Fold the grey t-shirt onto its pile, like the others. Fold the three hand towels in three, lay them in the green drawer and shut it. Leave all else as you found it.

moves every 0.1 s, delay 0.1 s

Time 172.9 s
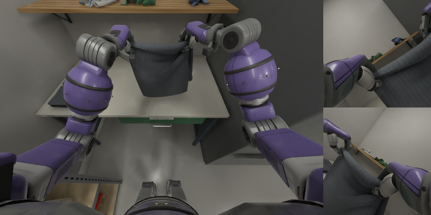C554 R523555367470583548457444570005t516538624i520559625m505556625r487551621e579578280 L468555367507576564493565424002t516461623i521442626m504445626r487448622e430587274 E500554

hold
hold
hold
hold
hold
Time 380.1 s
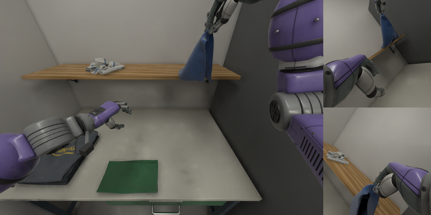C534 R543497361480585548467448579001t516543622i521560626m504558625r487551621e580536296 L462572332528579554462561430046t515484624i521423625m504423626r487422622e381562244 E500534

hold
hold
R499499500 L502497500498499495500i500499500r500499500
R497499501501500500500 L504495501495497489500t500501500m500499499
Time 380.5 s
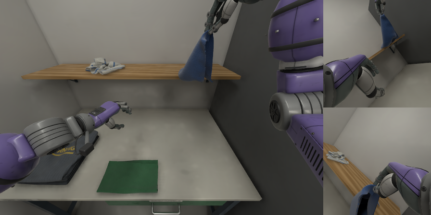C534 R543497361480585548467448579001t516543622i521560626m504558625r487551621e580536296 L462572332529579554463561430046t515484624i521423625m504423626r487422622e381562244 E500534

R496499502 L504494501494496486500
R496500502501500501500 L504495501493496486500t500502500i500499500m500498500r500498500
R496499501501500501500 L505495501494496486500
R496499501 L505495501494496486500i500498500
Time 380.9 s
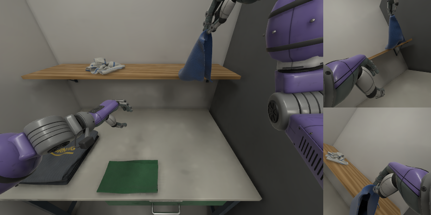C534 R541497362479585549467447578001t516543622i521560626m504558625r487551621e579536297 L465570332541577548478560423048t515485624i521422625m504421625r487421622e382565244 E500534

R496499501501500500500 L505494501494497486500m500499500
R497499502501500501500 L504495501494497487500t500501500m500499500r500499500
R497500502502500501500 L505495501494496486500
R497499502 L505495501494496486500t500502500i500499500m500499500r500499500
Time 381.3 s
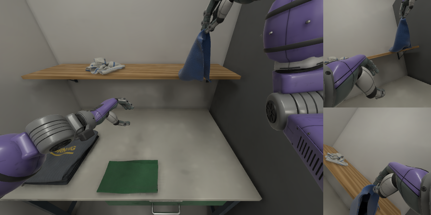C534 R540496362479584550468446577001t516543622i521560626m504558625r487551621e579536297 L467567333554572544493556417050t515486624i521420625m504420625r487420622e384569245 E500534

R496499501 L505494501494496486500r500499500
R496499501501500500500 L505495501494496487500i500498500m500498500r500498500
R496500501 L505495501494496486500m500499500
R497499502501500501500 L505495501494497486500t500501500m500499500
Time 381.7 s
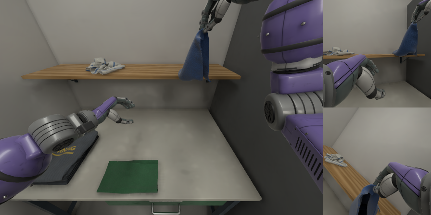C534 R538496363479583552468444576001t516543622i521560626m504558625r487551621e578537297 L470565333565564542509548413053t515487624i521419625m504419625r487418622e388575245 E500534

R497499502501500501500 L505495500494497486500m500499500
R496499501501500501500 L505496500494496487500t500502500i500499500r500499500
R496500501 L505496500494496487500m500499500
R496499501501500500500 L505495501494496486500i500498500m500499500r500498500
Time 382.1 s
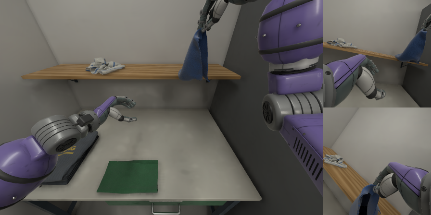C534 R537496364478582553468443576001t516543622i521560626m504558625r487551621e577537298 L472562333574554540522537410055t515488624i521418625m504418625r487417622e392581246 E500534

R497499502502500500500 L506495501494497486500m500499500r500499500
R496499502 L506495501494496486500t500501500m500498500r500499500e512513503
R497500502501500501500 L506496500494496486500e513512502
R496499501501500501500 L506496500494496486500t500502500i500499500r500499500e515514502
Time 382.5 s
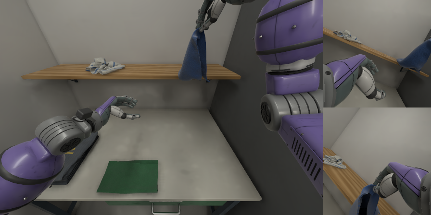C534 R535495364478581554468442575001t516543622i521560626m504558625r487551621e576537298 L475560333582542540533524409058t515489624i521416625m504416625r487416622e397586247 E500534

R497499501 L506495500493497486500e517515502
R496500501501500500500 L505496500493497487500i500499500m500499500r500498500e517514503
R496499501 L505495500494496487500i500499500e518514502
R496500502501500501500 L505496500495496487500
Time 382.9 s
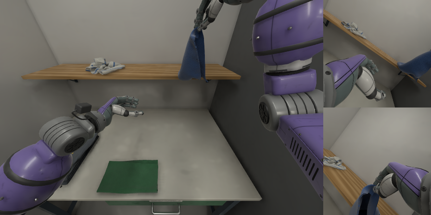C534 R534495365477580555469440574001t516543622i521560626m504558625r487551621e575538298 L477558334587529541540508409060t515491624i521416625m504415625r487415622e403592248 E500534

L504497500497498492500
hold
hold
L500500500500500500500
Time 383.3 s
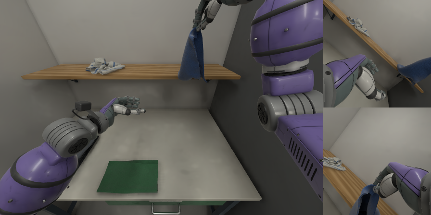C534 R533495366476580556470439574001t516543622i521560626m504558625r487551621e575538298 L478557334588522542543500410061t515491624i521415625m504415625r487414622e408596248 E500534

hold
hold
hold
R498500497501504500500
